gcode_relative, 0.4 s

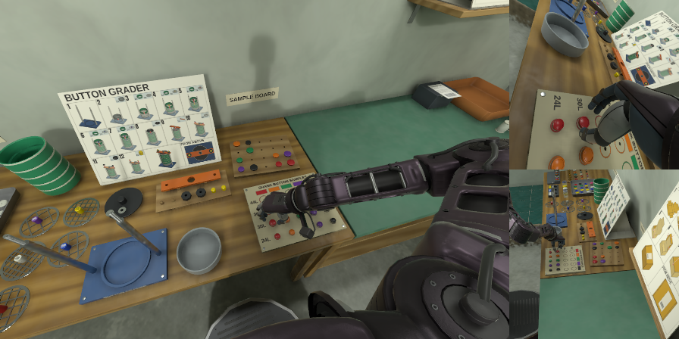R 346 -164 35, 0 0 -100, 66 75 0, 31, tips 13 17 104, 20 61 105, 5 62 105, -9 34 55, -18 34 49. Base. Head -20 51. Camera 121 -29 581, 59 -21 -78, -34 -94 0

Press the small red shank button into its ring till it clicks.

G91 G1 X12.1 Y9.3 Z-10.5 A0.0 B0.0 C0.0 S31.6
